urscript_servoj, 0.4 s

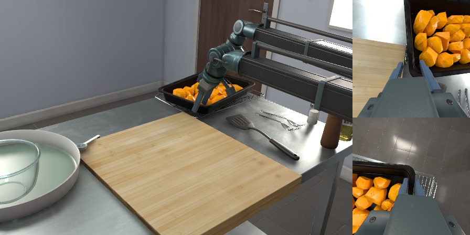R joints 55 236 236 15 -67 -23, 657 -928 62, 42 -19 -89, -55 -83 -8, 18. L joints -47 233 237 6 -63 14, 709 -557 64, 25 -39 -89, -55 -81 21, 46. Torso joints 688. Camera 686 668 599, 8 -90 -43, -99 -10 3
servoj([0.9520, 0.236, 0.236, 0.2542, -1.1639, -0.3991]) # right
rq_move(199) # right
servoj([-0.8123, 0.233, 0.237, 0.1027, -1.0968, 0.2391]) # left
rq_move(108) # left
set_torso([0.688])

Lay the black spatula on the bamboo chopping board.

servoj([0.9499, 0.236, 0.236, 0.2437, -1.1576, -0.3953]) # right
rq_move(109) # right
servoj([-0.8123, 0.233, 0.237, 0.1032, -1.0974, 0.2380]) # left
